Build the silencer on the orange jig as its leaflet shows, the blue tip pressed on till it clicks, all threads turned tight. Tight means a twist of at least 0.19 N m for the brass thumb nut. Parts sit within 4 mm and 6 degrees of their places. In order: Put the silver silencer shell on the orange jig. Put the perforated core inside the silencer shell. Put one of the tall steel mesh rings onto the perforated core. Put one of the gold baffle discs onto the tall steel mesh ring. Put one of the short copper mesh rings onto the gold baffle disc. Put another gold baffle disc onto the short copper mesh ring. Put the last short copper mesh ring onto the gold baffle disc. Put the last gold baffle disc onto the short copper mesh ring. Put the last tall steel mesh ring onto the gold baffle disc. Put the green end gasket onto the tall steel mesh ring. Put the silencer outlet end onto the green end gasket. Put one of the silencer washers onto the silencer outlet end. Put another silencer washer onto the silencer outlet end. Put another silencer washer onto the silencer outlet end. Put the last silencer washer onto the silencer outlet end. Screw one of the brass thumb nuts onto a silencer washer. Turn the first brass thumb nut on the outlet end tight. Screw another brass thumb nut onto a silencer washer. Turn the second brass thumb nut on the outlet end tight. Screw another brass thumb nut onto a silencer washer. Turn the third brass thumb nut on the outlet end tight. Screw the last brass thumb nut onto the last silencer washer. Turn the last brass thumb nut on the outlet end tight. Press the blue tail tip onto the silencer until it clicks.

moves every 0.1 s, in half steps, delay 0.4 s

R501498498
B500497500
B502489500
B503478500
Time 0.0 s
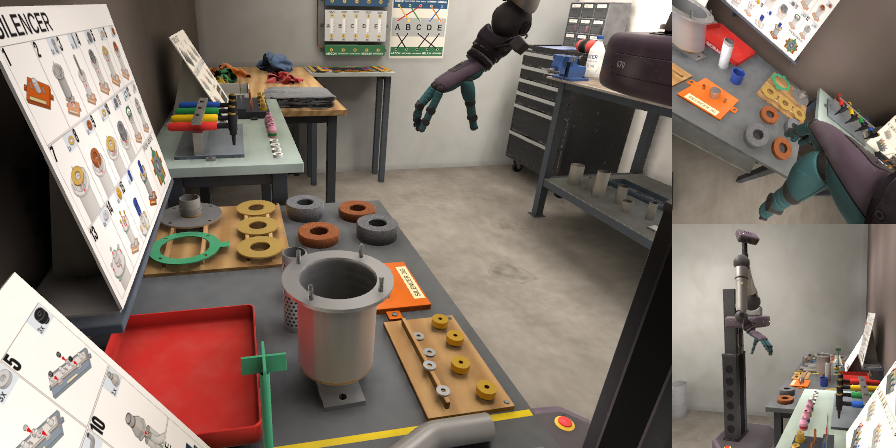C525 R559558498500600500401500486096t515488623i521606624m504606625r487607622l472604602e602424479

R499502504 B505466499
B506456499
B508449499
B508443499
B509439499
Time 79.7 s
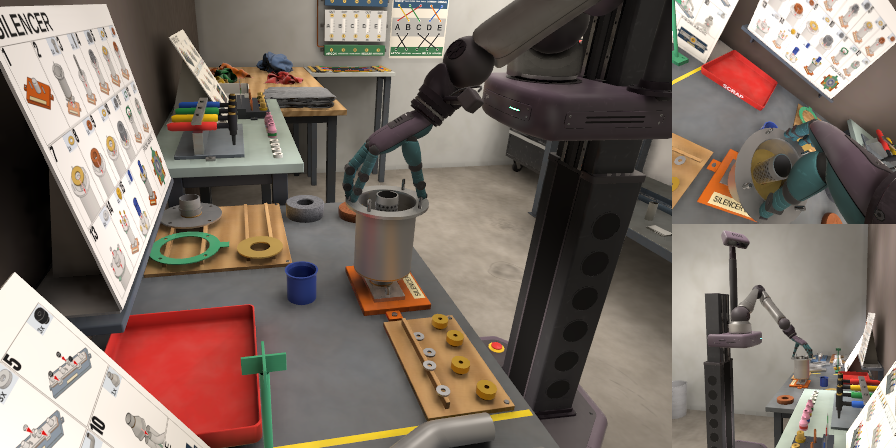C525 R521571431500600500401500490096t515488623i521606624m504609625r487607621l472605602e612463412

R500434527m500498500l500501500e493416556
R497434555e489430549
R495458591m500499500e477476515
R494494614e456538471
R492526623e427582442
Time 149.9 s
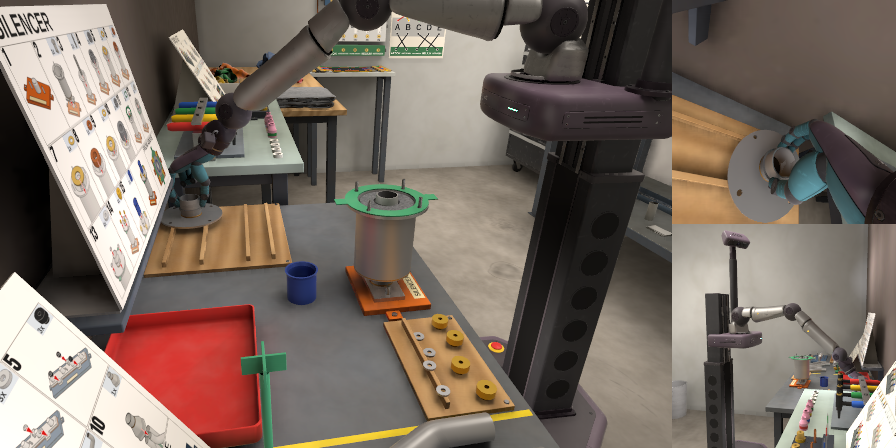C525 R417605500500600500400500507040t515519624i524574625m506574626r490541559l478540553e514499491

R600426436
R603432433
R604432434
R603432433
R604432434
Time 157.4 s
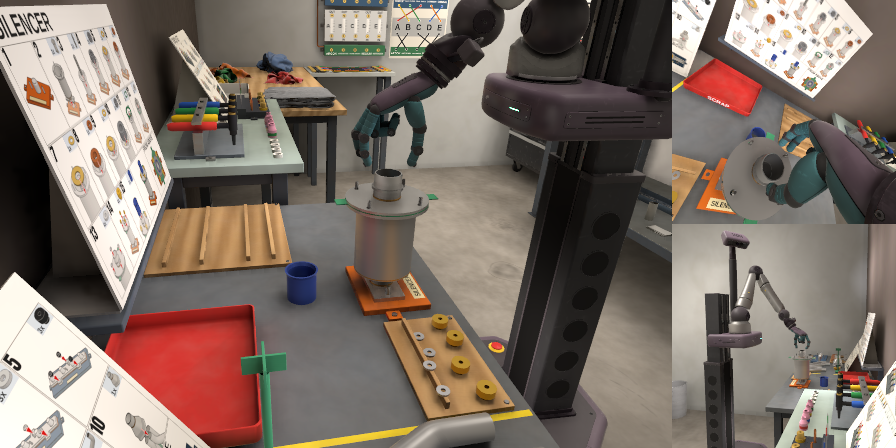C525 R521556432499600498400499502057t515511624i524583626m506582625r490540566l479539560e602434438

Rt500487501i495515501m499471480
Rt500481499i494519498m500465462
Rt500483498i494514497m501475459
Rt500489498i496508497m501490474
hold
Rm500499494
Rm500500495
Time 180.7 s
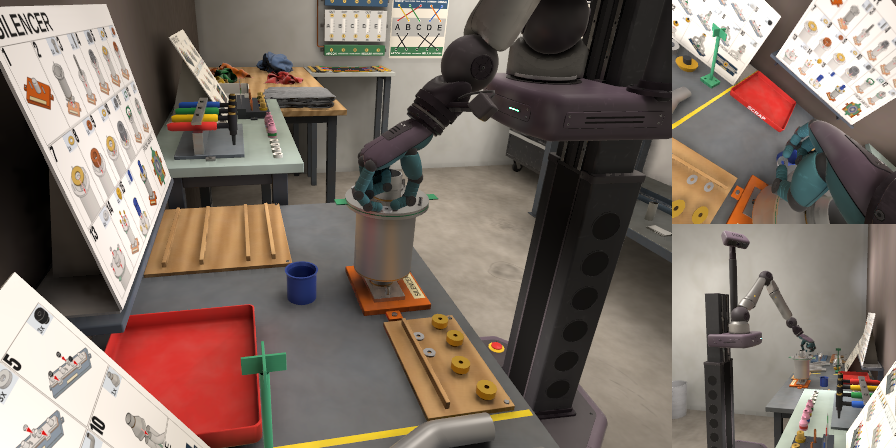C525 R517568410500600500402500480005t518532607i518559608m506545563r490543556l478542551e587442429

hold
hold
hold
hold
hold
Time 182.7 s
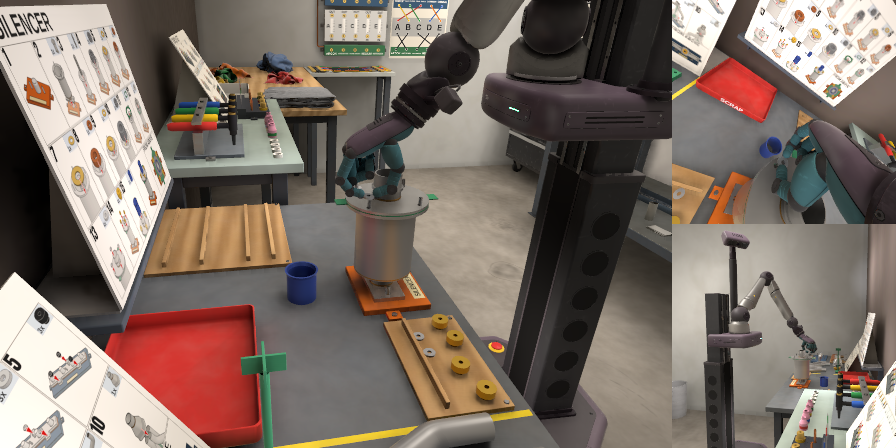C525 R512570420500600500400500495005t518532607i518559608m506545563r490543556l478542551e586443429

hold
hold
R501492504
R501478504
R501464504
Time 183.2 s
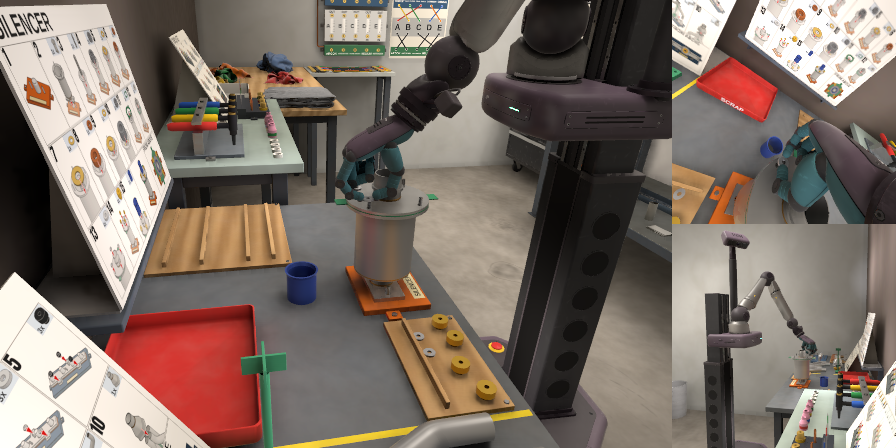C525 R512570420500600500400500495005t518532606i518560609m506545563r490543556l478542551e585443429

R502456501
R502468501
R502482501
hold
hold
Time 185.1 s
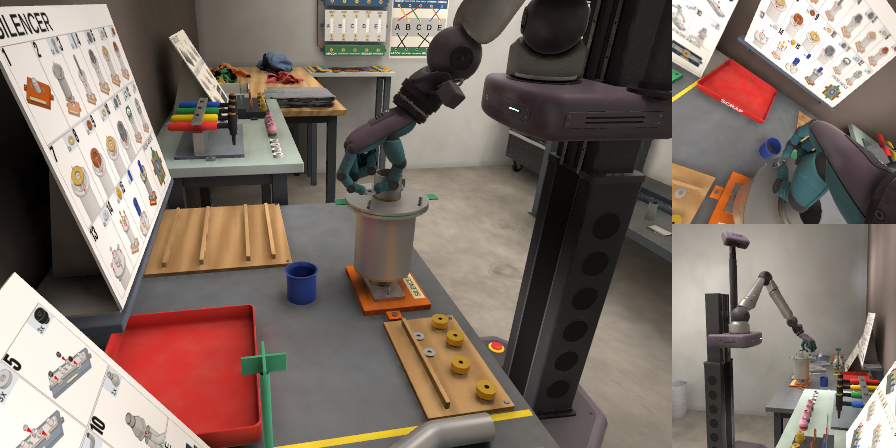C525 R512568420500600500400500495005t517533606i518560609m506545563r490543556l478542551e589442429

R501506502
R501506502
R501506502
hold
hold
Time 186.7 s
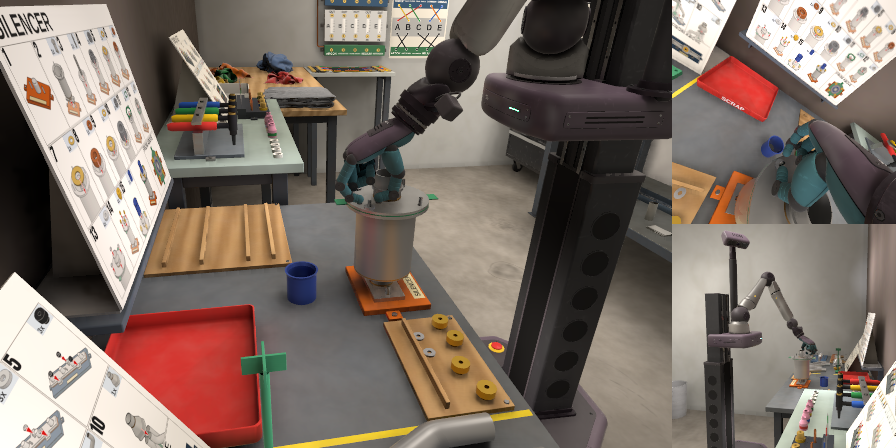C525 R512571420500600500400500495009t517529607i518562609m506545563r490543556l478542551e584444428

R503496503r500500502
R503484503r500500502l500500502
R503470503m500500501
R506456498500508500500r500499501l500500502
R510450491500516500500r500499501l501500501
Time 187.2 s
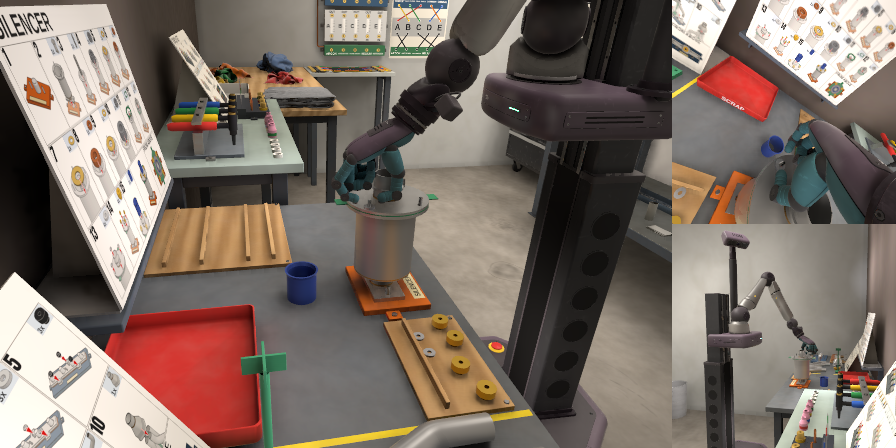C525 R512571420500600500400500495015t517525607i518568608m506543573r490541563l478540556e584444428

R518466476500528500500r500499501l501500501
R523488466500536500500
R524506462501542502500l500499501
R524514462501546502500e627666434
R525518464501546502500e599654455
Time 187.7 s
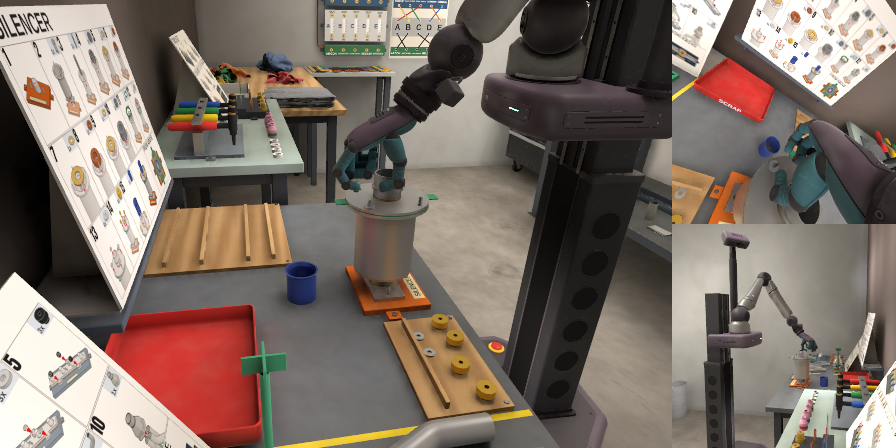C525 R513566420501600500400501498016t517525606i518568608m506544574r490540565l478540559e595444426

R525520466500546500500e573634471
R525522466500546500500
R525522466500546500500
R527524465500546500500
R525526466500546500500
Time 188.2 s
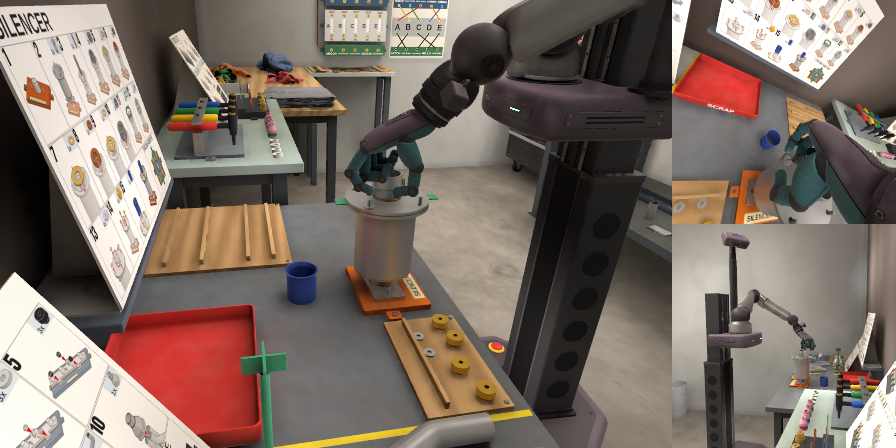C525 R518566412500600500404500527016t517525607i518568608m506544574r490540566l478539560e624474410

R525532466500546500500
R525538466500546500500
R525548466500546500500
R525558466500546500500e476558488
R525570466500546500500
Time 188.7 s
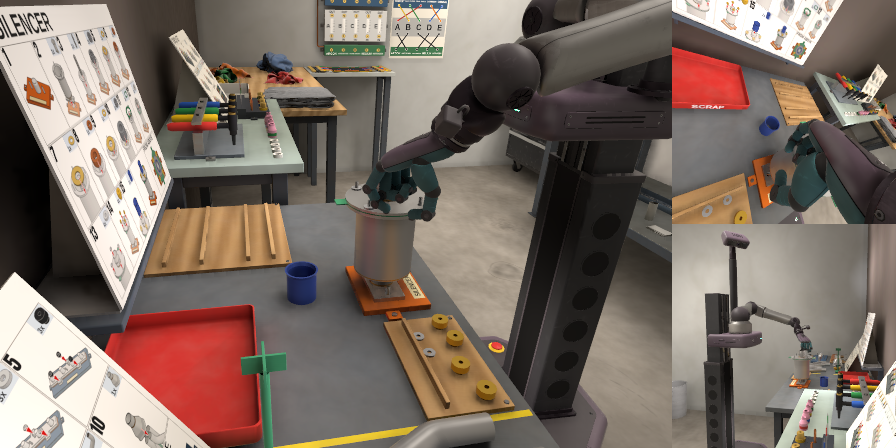C525 R523571404500600500418500557016t517525607i518568608m506544574r490540566l478539560e631494407

R525580466500546500500
R525590466499546498500
R525598466498546499500e445562491
R523598466498544501500e446560495
R524592468500542500500e443560498
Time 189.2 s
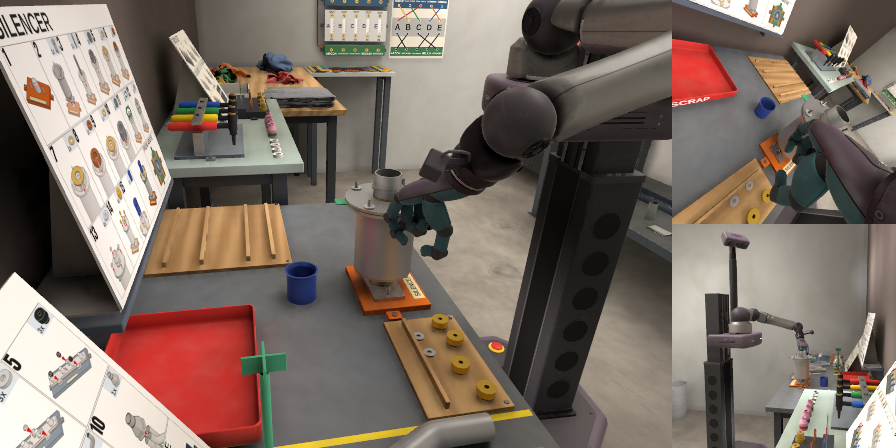C525 R529582397500600500441499581016t517525607i518568608m506544574r490540566l478539560e628506405

R520574475500532500500
R514552483499524498500
R508528491
hold
R502502501
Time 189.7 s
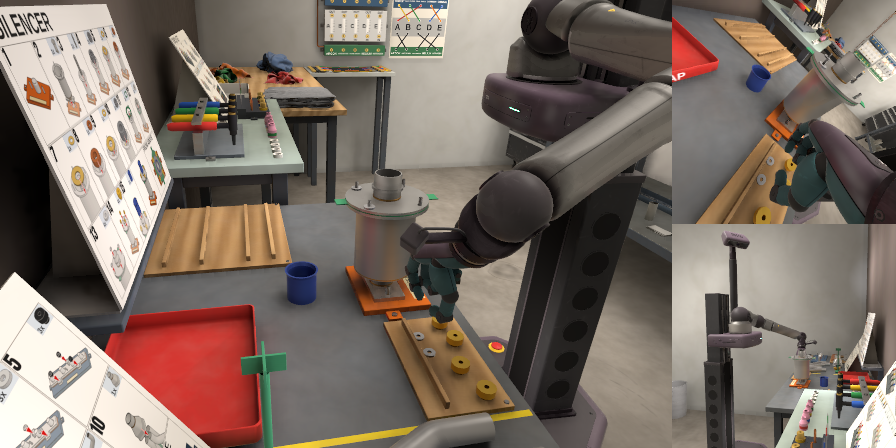C525 R534601389499600500470499595016t517525607i518568608m506544574r490540566l478539560e618518403

hold
hold
hold
hold
hold
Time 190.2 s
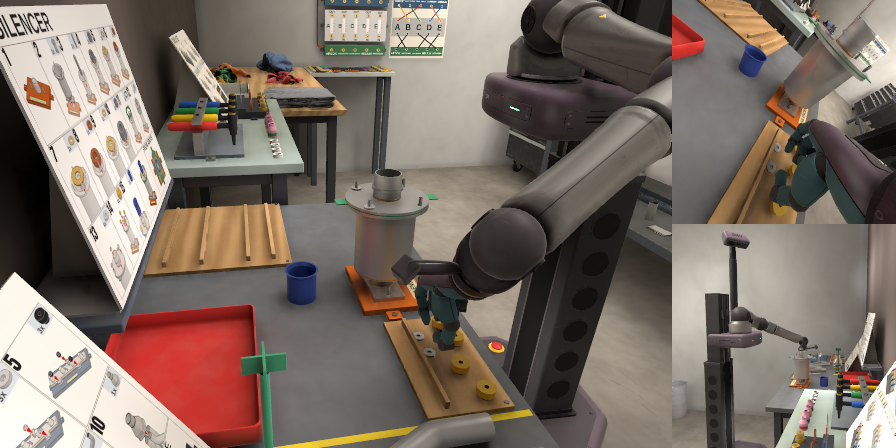C525 R536608387500600500481500598016t517525607i518568608m506544574r490540566l478539560e613522403

hold
Re493486496
Re478460490
Re469436488
Re457426488
Re447424490
hold
R500498500
hold
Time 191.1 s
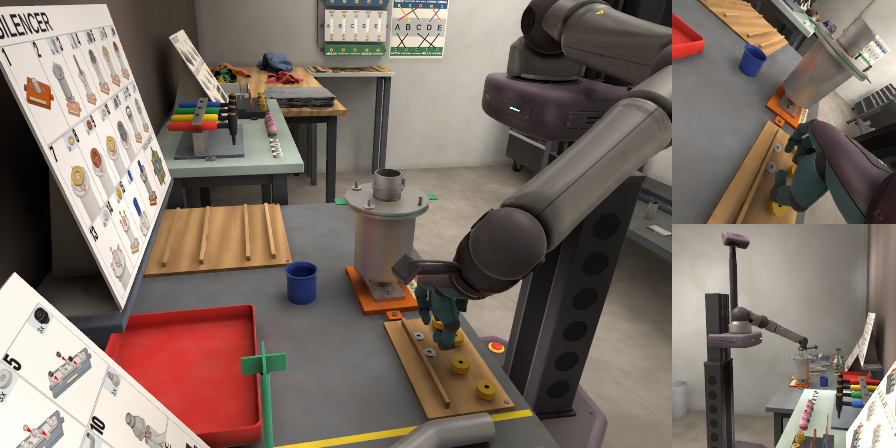C525 R536608387500600500480500598016t517525607i518568608m506544574r490540566l478539560e610516402

hold
hold
hold
hold
hold
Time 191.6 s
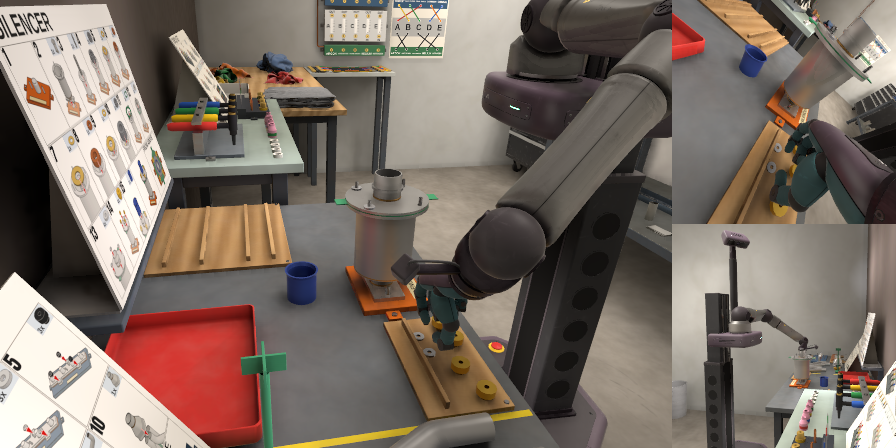C525 R535608387500600500480500598016t517525607i518568608m506544574r490540566l478539560e604507401

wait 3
R502512501
R505526503499500502500
R505540503
R502544501
R501542502
R501532502
hold
R502508501
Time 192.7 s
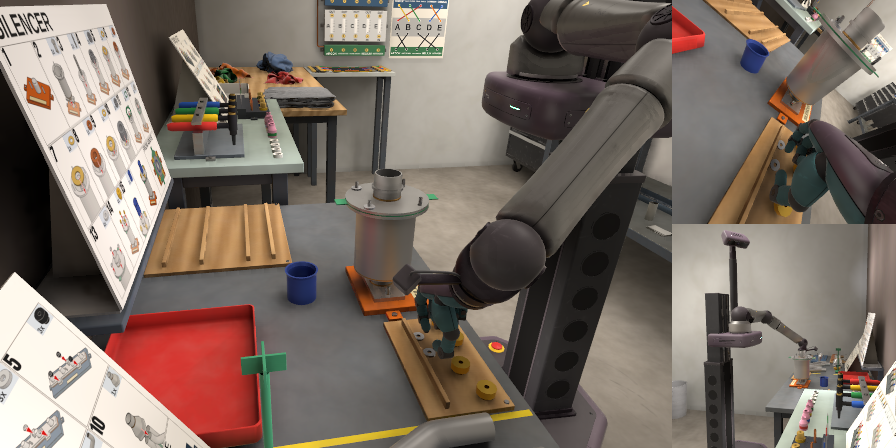C525 R536613387499600500480500598016t517525607i518568608m506544574r490540566l478539560e604509401

hold
hold
R501500502i499500500
hold
hold
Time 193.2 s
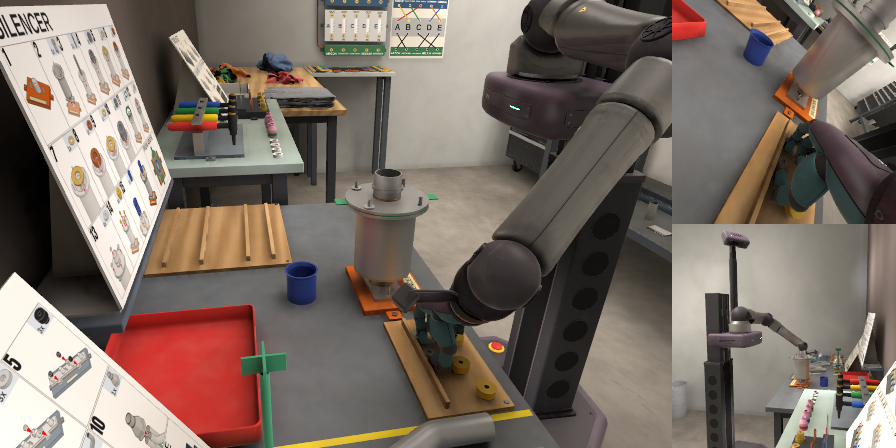C525 R536618387499600500480500598016t517525607i518568607m506544574r490540566l478539560e602513401

Rt500505500i500496501
hold
Ri501496501
Ri501495500
Rt501501500i501495500
Rt500497500i500495500
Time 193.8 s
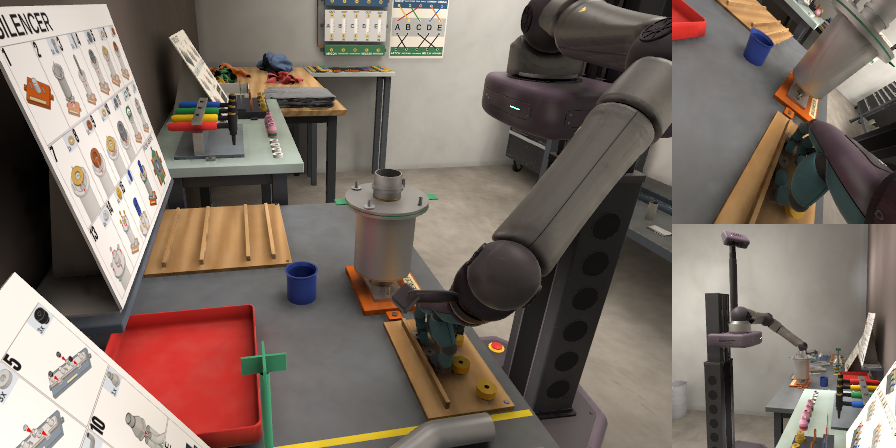C525 R536618387499600500480500598014t517526606i517568607m506544574r490540566l478539560e602513401

Ri500495500
Ri500496500
Ri500496500
Rt500499500i500496501
Ri500496501
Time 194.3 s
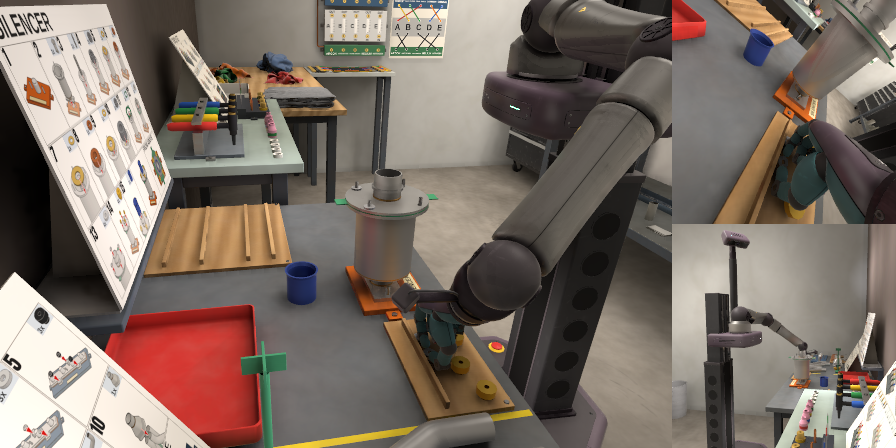C525 R536618387499600500480500598007t518530606i518560608m506544574r490540566l478539560e602513401

Rt500503499i500499499l501500499
Rt501506498i501498497m500500497r500500497l501500497
hold
Rt500503499m500500497r500500497l501500497
Rm500500497r500500497l501500497
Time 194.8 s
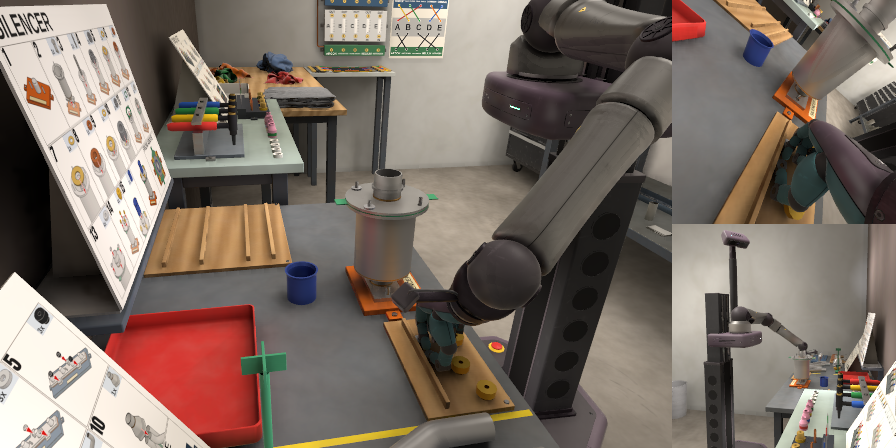C525 R536618387499600500480500598008t517527607i519555608m506544574r490540566l478539560e602513401

Rm500500497
Rm500500497r500500497l500501498
hold
Rm500500497r500501498l500501499
R501500504t499502498i501494497m500500497l500501499
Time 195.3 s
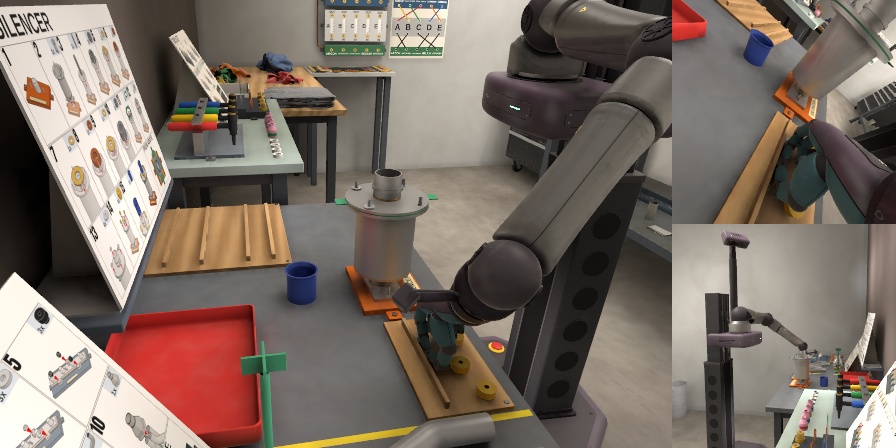C525 R536618387499600500480500598006t518530607i519558608m507544570r490540562l479539556e602513401

R501486504t499503498i501493497m500500497r500501498l500501498
R502466506m500501498
R501430510t499504498i501492496m500501498r499501498
R499400519500502500500l500501499
R500378529r499501499e534410503
R499368538500504500500r500502499e538406508
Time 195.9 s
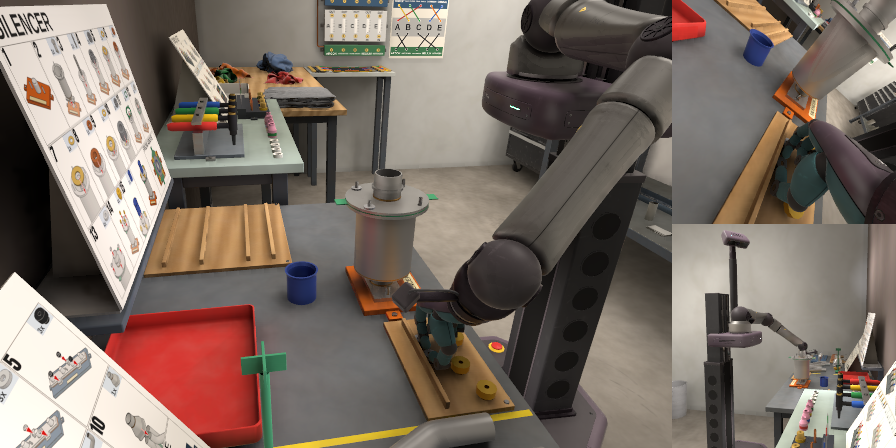C525 R536618387499600500480500598006t518530607i519558608m507544565r491541558l479541553e602513401

R498364544e537406512
R499364548500504500500e532404518
R499366554502504499500e529404523
R498372563502506499500e526410526
R497388584502506499500e525418528
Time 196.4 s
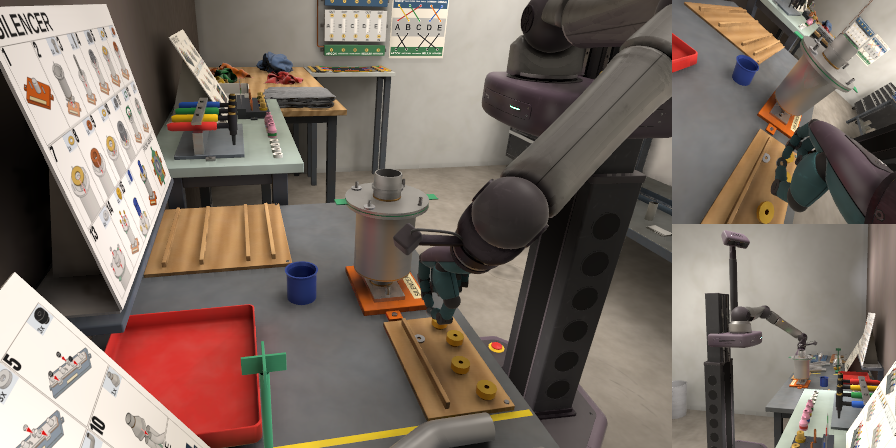C525 R536598391499600499481500598006t518531608i518558609m507545563r490542556l478542551e608498401

R497408603500508500500e521426529
R497432618500508500500t498503496e516436527
R495452618500508500500e509450522
R496482595502508499500
R499506563
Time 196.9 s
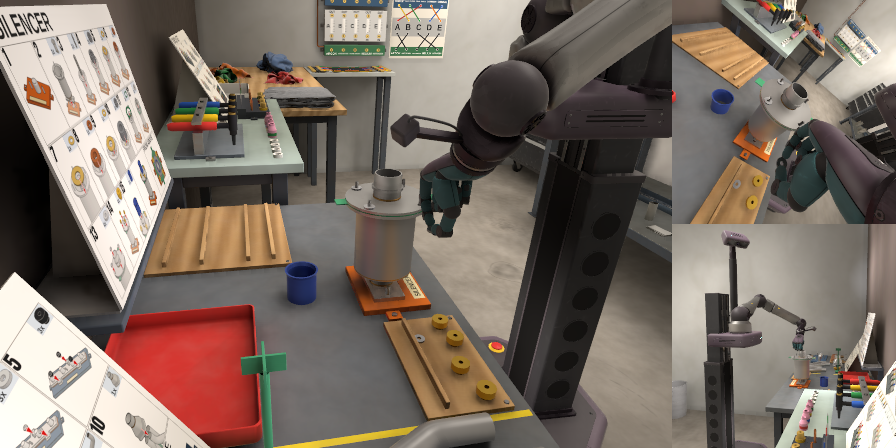C525 R535571402499600500484500599006t518531608i518558609m507545563r490543556l478542551e614478406

R501514531
hold
hold
hold
hold
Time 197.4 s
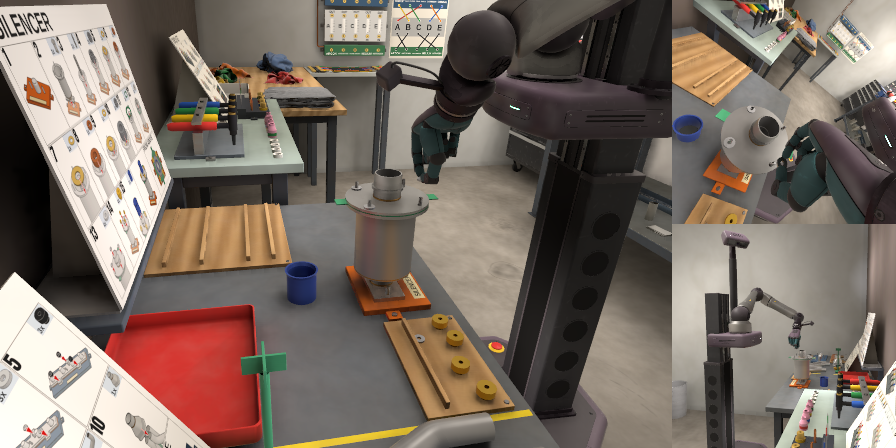C525 R534563423500600499490500599006t518531607i518558609m507545563r490543556l478542551e616468410

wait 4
R501508504
R503518503
R503524503
R503524503
R501520502
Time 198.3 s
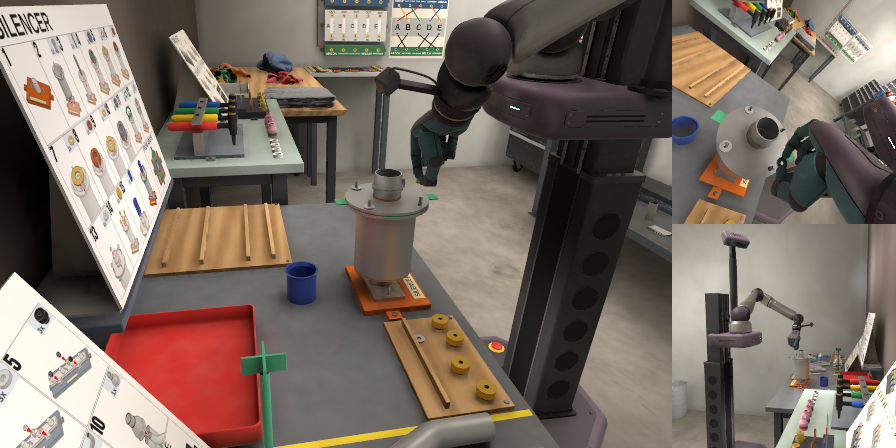C525 R534564424500600500490500600006t518531607i518558609m507545563r490543556l478542551e616469410

R501514502t497503497
R501512502
R501510502
R501508502
R501506502
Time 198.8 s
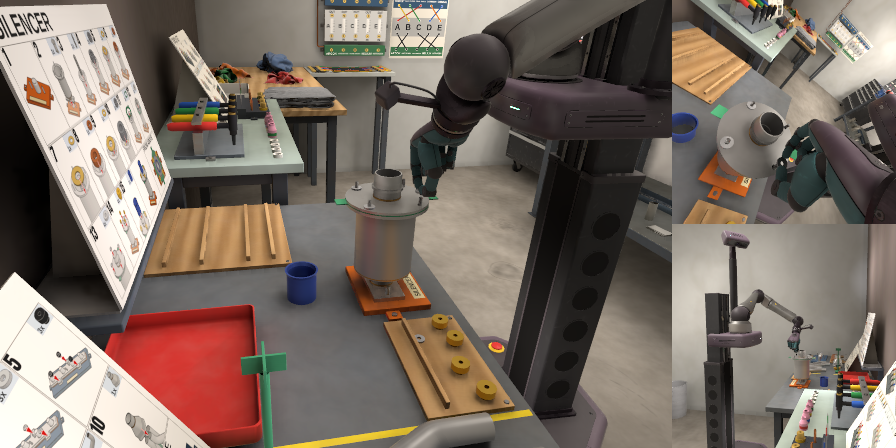C525 R534569425500600500490500600006t518531607i518558609m507545563r490543556l478542551e615471409

R502506501
R502506501
hold
hold
hold
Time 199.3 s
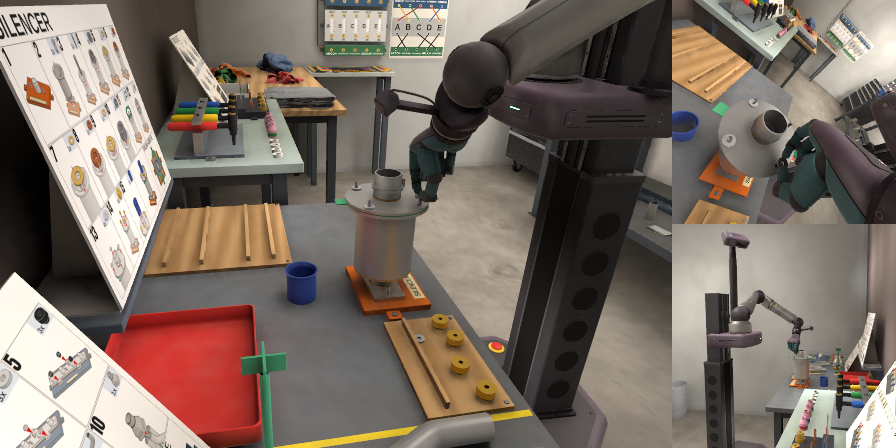C525 R534570425500600500490500600006t516531607i518558609m507545563r490543556l478542551e614472408

Rt500502498i502493496
Rt500501500i501498499
Rt500499500i500501500
Rt500496500i499503500
Rt500494500i499506500
Rt500495500i498510499m500499505r500498503l501498502
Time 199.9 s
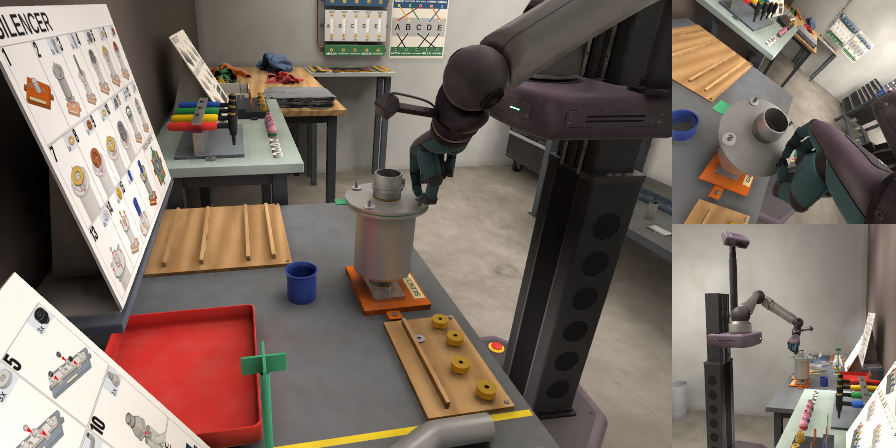C525 R534571424500600500490500600006t516531607i518558609m507545563r490543556l478542551e614473408

Rt501498500i499508499m500498507r500498506l501497503
Rm500498507r500499504l500498505
Rm500500506r500500502
Rr500500502l500500503
R501498502i500499500m500501503
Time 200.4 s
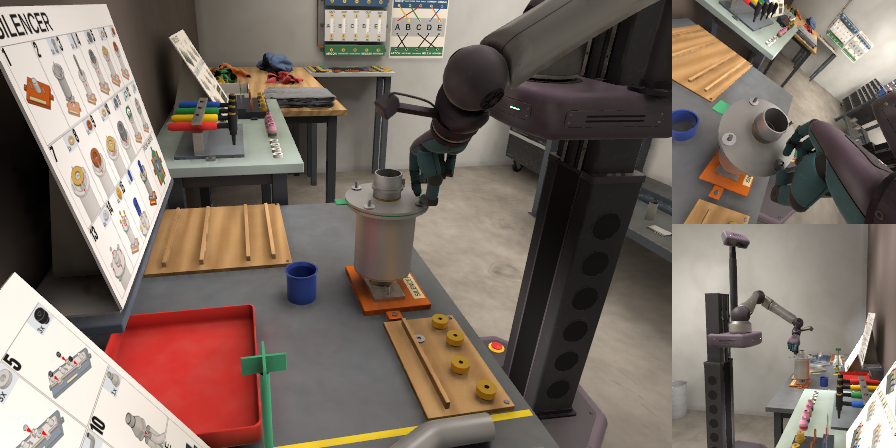C525 R534571424500600500490500600014t516525607i518564609m507544564r490542557l478541552e614473408

R501486504r500500502l501500502
R500474500r500500502
R501458481498498501500r500500502l500500502
R498456457500496500500r500500502
R497478424500492500500l500500501
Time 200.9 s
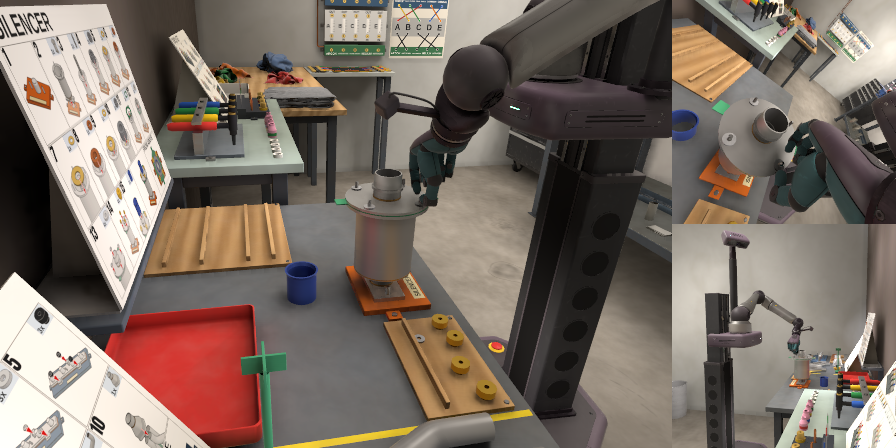C525 R534571424500600500490500600016t517525607i517569608m507543573r490541562l478539557e614473408

R495508404500492500500r500499501
R495546397500492500500r500499501
R495572406500492500500e479574471
R498594428
R498610451498494501500
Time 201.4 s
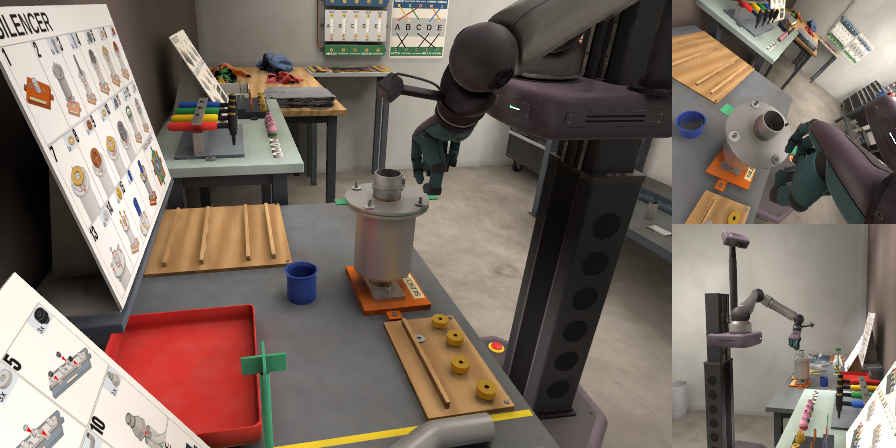C525 R534565418500600500488500599016t517525607i517568608m507544574r490541565l478539559e615470409

R499620469
R501626481
R500622487
R501614489e476584490
R502588491e484570494
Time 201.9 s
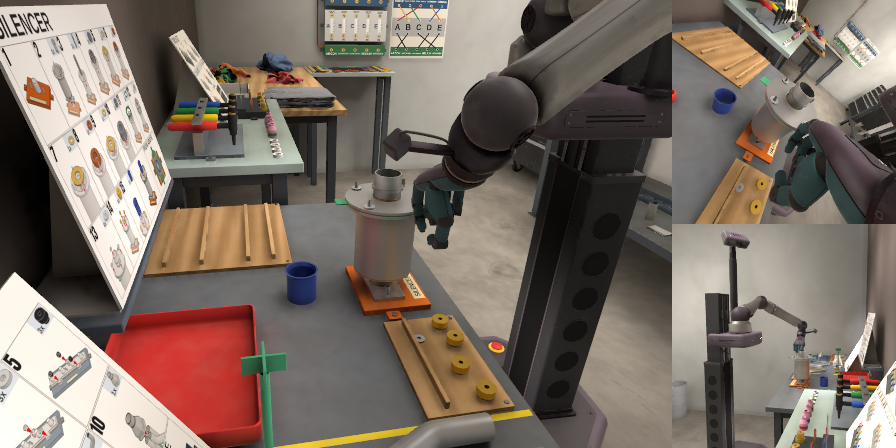C525 R533579400500600501483499599016t517525607i517568608m507544574r490540566l478539560e611484404

R503562495
R501534498
R501516502500498500500
hold
R501498502
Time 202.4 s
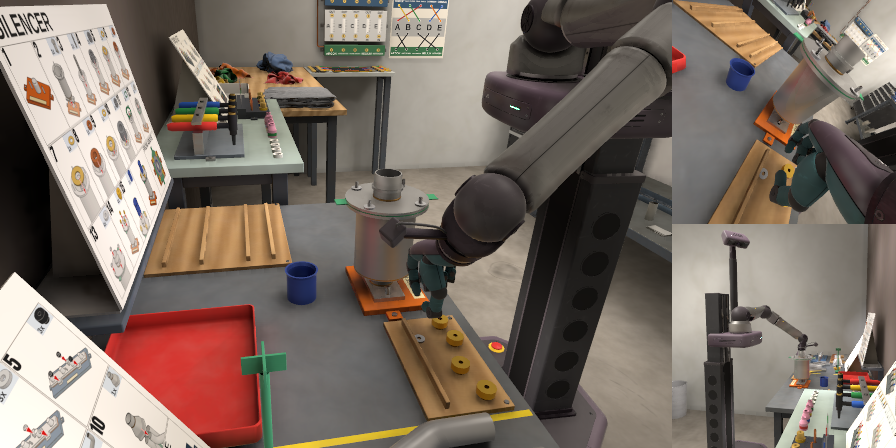C525 R533604396499600500482500598016t517525607i517568608m507544574r490540566l478539560e606501401

hold
hold
hold
hold
hold
